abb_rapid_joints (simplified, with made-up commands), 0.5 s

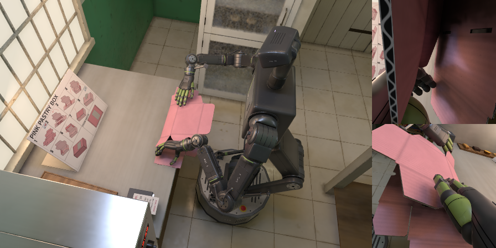R joints 22 44 -26 93 99 -81 -47, 381 -189 815, -32 28 -90, 31 93 19, 30, tips 55 104 74, 26 142 98, 5 154 101, -17 145 97, -40 123 85. L joints 11 38 -43 126 -11 -79 14, 431 216 807, 32 52 -79, -88 46 -6, 65, tips 12 -8 124, 20 -88 125, 4 -88 126, -13 -89 122, -27 -88 110. Torso joints 401. Base. Camera 252 847 2075, 8 -56 -83, -98 -21 4
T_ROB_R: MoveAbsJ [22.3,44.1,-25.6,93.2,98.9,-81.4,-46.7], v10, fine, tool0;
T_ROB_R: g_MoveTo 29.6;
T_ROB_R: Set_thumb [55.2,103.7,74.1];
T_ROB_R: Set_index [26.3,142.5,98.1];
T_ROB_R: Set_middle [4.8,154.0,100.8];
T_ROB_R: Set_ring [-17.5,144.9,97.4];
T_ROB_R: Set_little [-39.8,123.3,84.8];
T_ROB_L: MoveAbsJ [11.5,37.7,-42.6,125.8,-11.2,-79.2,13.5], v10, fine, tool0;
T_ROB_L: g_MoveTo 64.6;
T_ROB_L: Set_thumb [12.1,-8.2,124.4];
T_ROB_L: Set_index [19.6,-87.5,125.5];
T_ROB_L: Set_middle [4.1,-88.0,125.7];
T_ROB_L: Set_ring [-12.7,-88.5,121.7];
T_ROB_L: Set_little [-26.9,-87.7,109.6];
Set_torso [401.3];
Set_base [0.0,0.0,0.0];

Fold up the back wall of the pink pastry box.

T_ROB_R: MoveAbsJ [25.5,43.3,-26.6,88.7,102.8,-86.7,-39.1], v40, fine, tool0;
T_ROB_R: g_MoveTo 11.9;
T_ROB_R: Set_index [27.4,142.6,98.5];
T_ROB_R: Set_middle [0.9,139.4,114.8];
T_ROB_R: Set_ring [-16.3,142.8,100.1];
T_ROB_R: Set_little [-39.9,123.3,84.4];
T_ROB_L: MoveAbsJ [11.3,37.8,-42.7,125.1,-10.8,-79.0,13.6], v10, fine, tool0;
T_ROB_L: g_MoveTo 66.4;
T_ROB_L: Set_thumb [15.1,-7.0,124.8];
T_ROB_L: Set_index [21.4,-87.0,126.0];
T_ROB_L: Set_middle [4.1,-88.2,125.7];
T_ROB_L: Set_ring [-12.6,-88.2,121.7];
T_ROB_L: Set_little [-27.7,-90.3,108.8];
Set_base [-0.1,0.0,0.0];
